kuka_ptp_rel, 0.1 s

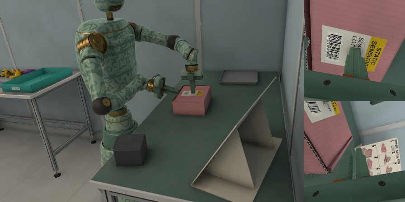R joints 28 37 -71 128 110 96 -35, 450 -131 124, 97 -1 -25, 25 -8 97, 8. L joints 80 2 -85 67 106 -106 6, 514 -20 88, 0 0 -100, 100 -2 0, 0. Torso joints 345. Base. Camera 798 -1320 595, -35 86 -38, 93 34 -12

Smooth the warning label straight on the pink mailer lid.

R: PTP_REL {A1 1.85, A2 3.06, A3 2.44, A4 1.13, A5 7.56, A6 -1.29, A7 1.47}
R: GRIP(9.0)
L: PTP_REL {A1 0.02, A2 0.05, A3 -0.01, A4 0.12, A5 0.02, A6 -0.02, A7 0.07}
